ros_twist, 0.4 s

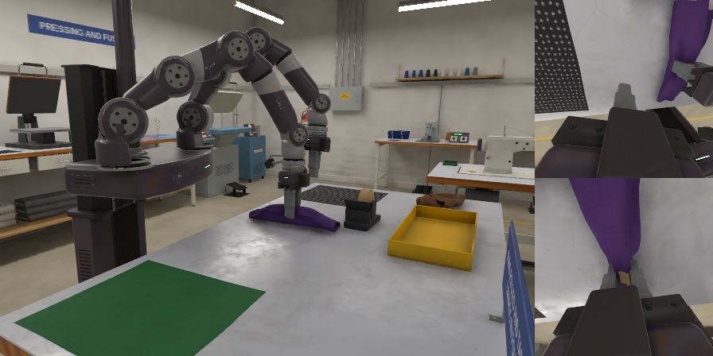R 415 73 899, -1 -1 -100, -24 -97 1, 25. L 450 240 984, -4 -14 -99, -43 -89 14, 0. Base. Camera 622 -949 1195, -26 95 -19, 96 27 0

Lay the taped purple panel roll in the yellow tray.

right_twist: {linear: {x: 0.001, y: 0.001, z: 0.090}, angular: {x: 0.00, y: 0.01, z: 0.00}}
right_gripper: {position: 0.022}
left_twist: {linear: {x: 0.000, y: 0.000, z: 0.000}, angular: {x: 0.00, y: 0.00, z: 0.00}}
left_gripper: {position: 0.000}
cmd_vel: {linear: {x: 0.000, y: 0.000}, angular: {z: 0.000}}
